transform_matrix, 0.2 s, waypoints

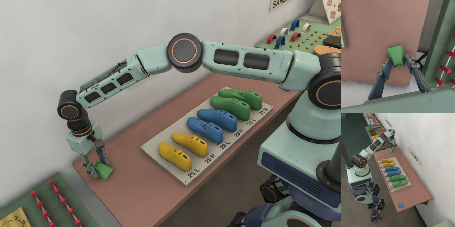R 529 464 28, 0 0 -100, -36 93 0, 46. Base. Camera -107 615 724, 60 -48 -64, -68 -73 -10
matrix: -0.932 -0.363 0.005 0.529 -0.363 0.932 0.000 0.464 -0.004 -0.002 -1.000 0.028; gripper: 0.046
base: 0.000 0.000 0.000

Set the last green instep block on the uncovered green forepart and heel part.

matrix: -0.947 -0.322 0.001 0.522 -0.322 0.947 0.007 0.434 -0.003 0.007 -1.000 0.037; gripper: 0.031
